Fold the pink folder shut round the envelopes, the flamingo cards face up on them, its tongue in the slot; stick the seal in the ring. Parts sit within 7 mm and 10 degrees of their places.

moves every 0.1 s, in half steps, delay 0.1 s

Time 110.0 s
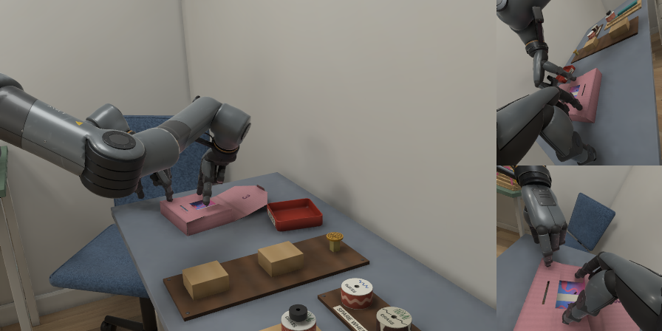C519 R465615534475596489484507598051t517500625i527590628m506544569r487541562e439563441 L431620544508600504406506533048t517498623i527410625m506456575r487460567e330580601

Rm500500503 Li500499500
Rt500498500r500500501 Li500499500
hold
R500502500498502500500t500504500i500504498 Li500498500
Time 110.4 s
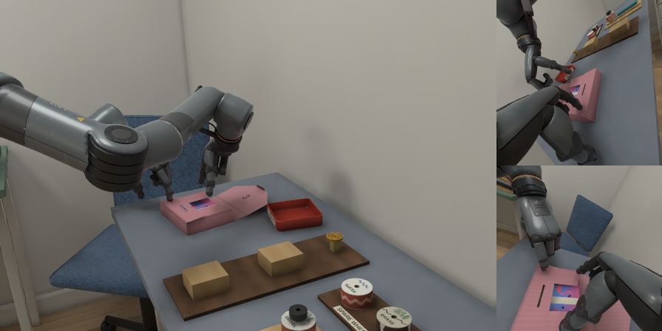C519 R466612535474596489484507598061t517492623i528596627m506544575r487540567e439563441 L431620544508600504406506533048t517498623i528410625m506456575r487460567e330580601

R500504498496510500500t500510500i500498498
R498506494492518498500t500512496i500494498
R498508492490524498500t500511492
R498508492490524498500t500512486i499493493
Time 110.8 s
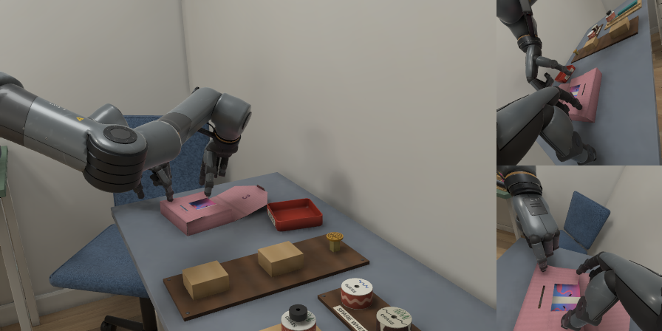C519 R465613534474596487493511599047t517504622i528591625m506544575r487540567e439562439 L431620544508600504406506533049t517498623i528409625m506456575r487460567e330580601

R498510492492524498500t500511488i499489486
R498510492490524498500t500509492i499489486
R498508494490524498500t500503497i499492491 Li500498500
R498508494490524498500t500502499i500497497
